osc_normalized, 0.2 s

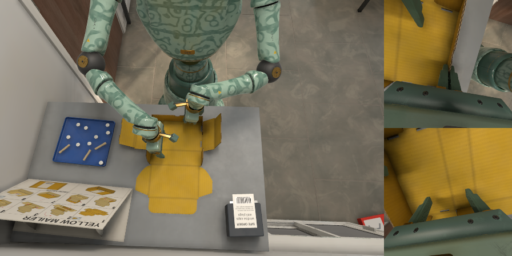R 517 -79 37, 0 17 -99, 100 3 0, 82. L 392 7 42, -1 -26 -96, -100 -2 2, 3. Base. Camera 833 68 1029, -37 -3 -93, -6 100 -1

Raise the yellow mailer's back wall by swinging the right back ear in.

[0.164, -0.130, -0.007, -0.154, -0.006, 0.000, -0.36, 0.000, 0.000, 0.000, 0.000, 0.000, 0.000, 1.00, 0.000, 0.000, 0.000]
